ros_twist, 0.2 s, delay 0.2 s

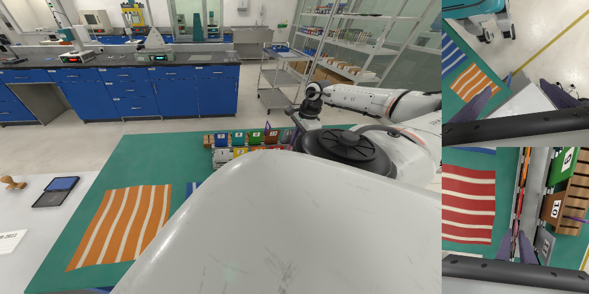R 64 -665 91, 0 0 -100, 53 -85 0, 18. L 406 173 338, 0 0 -100, 0 100 0, 128. Base. Head -62 42. Camera 109 -74 550, 35 -66 -67, -88 -47 0

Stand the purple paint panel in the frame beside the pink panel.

right_twist: {linear: {x: 0.000, y: 0.000, z: 0.075}, angular: {x: 0.00, y: 0.00, z: 0.00}}
right_gripper: {position: 0.018}
left_twist: {linear: {x: 0.000, y: 0.000, z: 0.000}, angular: {x: 0.00, y: 0.00, z: 0.00}}
left_gripper: {position: 0.128}
cmd_vel: {linear: {x: 0.000, y: 0.000}, angular: {z: 0.00}}
head: {pan: 0.00, tilt: 0.00}
